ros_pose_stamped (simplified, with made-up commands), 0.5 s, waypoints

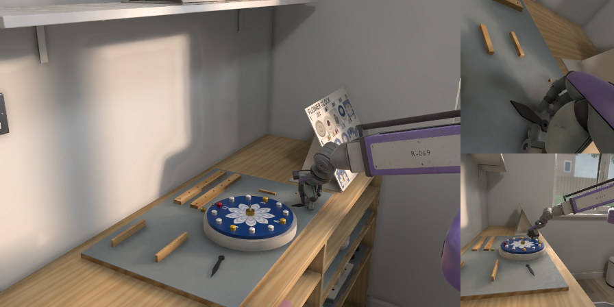R 585 -248 11, 0 0 -100, 69 -73 0, 4, tips 17 31 104, 19 64 104, 6 36 87, -9 32 79, -18 32 71. Base. Camera 69 958 650, 52 -79 -34, -83 -55 1
pose: {position: {x: 0.5851, y: -0.2478, z: 0.0108}, orientation: {x: 0.929, y: 0.371, z: 0.001, w: 0.001}}
gripper: {position: 0.0039}
thumb: {thumb_x: 0.0173, thumb_y: 0.0311, thumb_z: 0.1041}
index: {index_x: 0.0186, index_y: 0.0639, index_z: 0.1040}
middle: {middle_x: 0.0061, middle_y: 0.0359, middle_z: 0.0865}
ring: {ring_x: -0.0088, ring_y: 0.0315, ring_z: 0.0785}
little: {little_x: -0.0182, little_y: 0.0320, little_z: 0.0706}
base: {forward: 0.0000, left: 0.0000, turn_left: 0.000}

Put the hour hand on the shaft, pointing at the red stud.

pose: {position: {x: 0.5852, y: -0.2477, z: 0.0098}, orientation: {x: 0.929, y: 0.371, z: 0.000, w: 0.000}}
gripper: {position: 0.0000}
thumb: {thumb_x: 0.0172, thumb_y: 0.0361, thumb_z: 0.1041}
index: {index_x: 0.0182, index_y: 0.0598, index_z: 0.1038}
middle: {middle_x: 0.0058, middle_y: 0.0362, middle_z: 0.0862}
ring: {ring_x: -0.0089, ring_y: 0.0314, ring_z: 0.0780}
little: {little_x: -0.0176, little_y: 0.0322, little_z: 0.0710}
base: {forward: -0.0001, left: 0.0000, turn_left: 0.000}
